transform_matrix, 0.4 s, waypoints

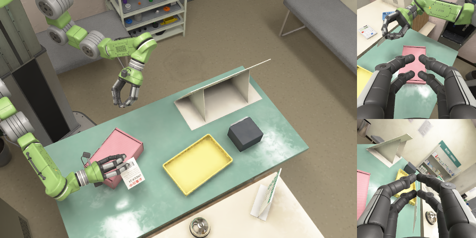R 699 -42 1071, 35 93 -7, 68 -21 70, 0, tips 18 -6 146, 18 7 146, -18 7 146, -18 -6 146. L 541 103 1152, 16 -77 -62, -98 -21 0, 6, tips 19 11 147, 18 -11 147, -18 -10 147, -18 11 147. Base. Camera 1200 -339 2266, -33 41 -85, 75 66 3
right matrix: -0.643 0.679 0.354 0.699 0.296 -0.205 0.933 -0.042 0.706 0.704 -0.069 1.071; gripper: 0.000; thumb: 0.018 -0.006 0.146; index: 0.018 0.007 0.146; middle: -0.018 0.007 0.146; ring: -0.018 -0.006 0.146
left matrix: 0.134 -0.977 0.164 0.541 -0.606 -0.212 -0.767 0.103 0.784 0.003 -0.621 1.152; gripper: 0.006; thumb: 0.019 0.011 0.147; index: 0.018 -0.011 0.147; middle: -0.018 -0.010 0.147; ring: -0.018 0.011 0.147
base: 0.000 0.000 0.000

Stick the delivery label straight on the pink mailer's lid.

right matrix: -0.705 0.701 -0.107 0.588 -0.050 0.102 0.994 -0.022 0.707 0.706 -0.037 1.055; thumb: 0.018 -0.004 0.145; index: 0.018 0.004 0.145; middle: -0.018 0.004 0.145; ring: -0.018 -0.002 0.145
left matrix: 0.139 -0.983 0.122 0.617 -0.730 -0.185 -0.658 0.074 0.669 0.003 -0.743 1.019; middle: -0.018 -0.011 0.147
